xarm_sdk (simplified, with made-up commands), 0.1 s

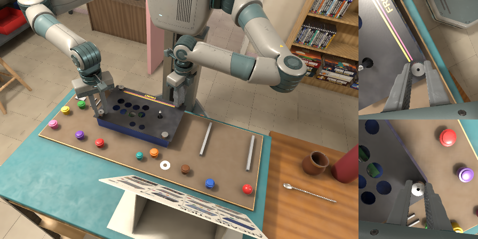R 622 -118 98, 0 0 -100, 75 -66 0, 22. L 451 148 98, -1 0 -100, -94 34 0, 23. Base. Camera 1128 320 825, -62 -15 -77, -32 94 8
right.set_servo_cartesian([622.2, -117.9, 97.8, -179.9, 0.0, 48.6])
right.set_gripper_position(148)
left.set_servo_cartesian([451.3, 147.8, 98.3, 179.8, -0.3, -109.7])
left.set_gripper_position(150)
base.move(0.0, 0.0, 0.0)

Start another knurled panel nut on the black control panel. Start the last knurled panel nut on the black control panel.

right.set_servo_cartesian([622.4, -118.2, 87.9, -179.9, 0.0, 46.6])
right.set_gripper_position(95)
left.set_servo_cartesian([451.4, 147.7, 88.4, 179.8, -0.3, -111.7])
left.set_gripper_position(85)
base.move(0.0, 0.2, 0.0)
